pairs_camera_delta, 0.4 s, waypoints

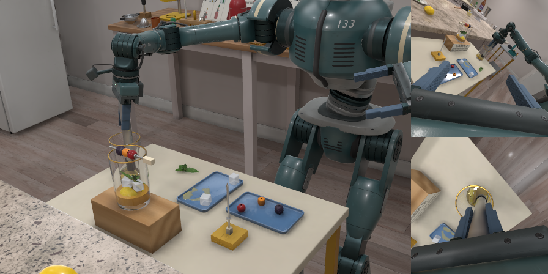R -218 -37 1316, -9 92 37, -36 -38 85, 24. L 356 -94 1097, -96 19 19, -1 -74 67, 110. Base. Camera 695, -6 -90 -44

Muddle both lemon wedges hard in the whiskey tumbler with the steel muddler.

R: position x=+0 y=+12 z=+5 rotation rx=-0.1 ry=-15.1 rz=-7.5 grip=-23 | L: position x=-2 y=+1 z=+0 rotation rx=+0.0 ry=+0.1 rz=-0.1
